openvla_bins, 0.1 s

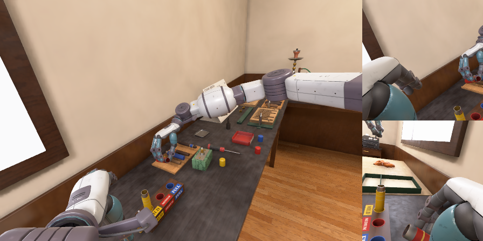R -75 172 795, 0 99 -12, -89 -5 -45, 21, tips 21 36 153, 34 77 155, 9 78 154. L -149 200 402, 10 62 78, 52 64 -57, 119, tips 22 14 152, 30 -130 154, 6 -130 154. Base. Camera 592, -10 -91 -40

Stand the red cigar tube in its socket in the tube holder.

128 127 121 118 139 130 14 128 128 128 128 128 128 128 128 128 128 128 128 128 128 128 255 128 128 128 128 128 128 128 128 128 128 128 128
